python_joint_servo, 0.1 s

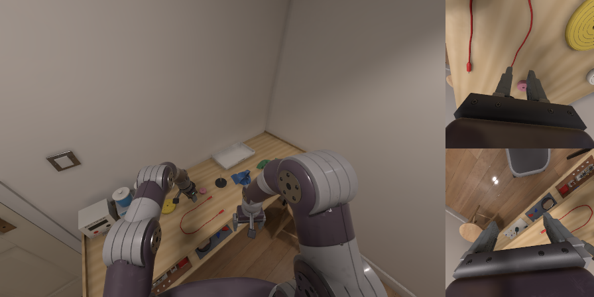R joints -13 6 23 126 0 26 13, 325 -130 220, 0 0 -100, 0 100 0, 94. L joints -3 52 20 71 15 30 -50, 567 138 93, 13 -13 -98, 65 76 -2, 32. Torso joints 769. Base. Camera 30 -6 859, 80 -5 -60, -7 -100 0
right.servo_j([-0.222, 0.101, 0.393, 2.201, -0.005, 0.447, 0.226])
right.gripper.move(0.094)
left.servo_j([-0.044, 0.902, 0.346, 1.244, 0.257, 0.530, -0.870])
left.gripper.move(0.032)
torso.move(0.769)
base.move(0.000, 0.000, 0.000)

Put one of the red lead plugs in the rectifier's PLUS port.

right.servo_j([-0.221, 0.101, 0.393, 2.201, -0.002, 0.447, 0.223])
left.servo_j([-0.140, 1.020, 0.295, 1.099, 0.292, 0.572, -0.908])
